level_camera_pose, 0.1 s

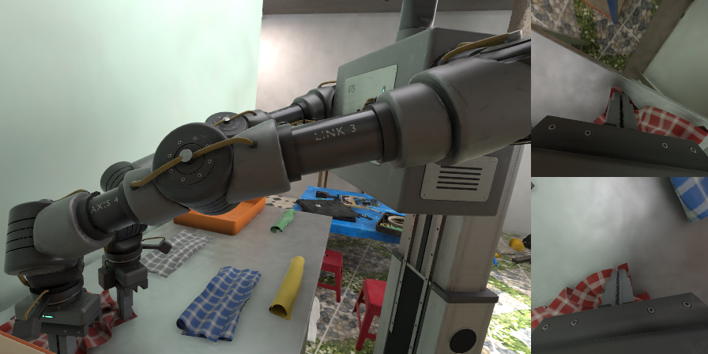R -268 438 537, 0 100 0, 76 0 -65, 2. L -309 437 407, 0 100 0, -100 0 4, 2. Base. Camera 452, 2 21 98, 100 -8 0
R433609384500600500576500435002 L423609352500600500400500504002 B500500500

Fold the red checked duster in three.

R433608385500600500582500442000 L423608351500600500400500508002
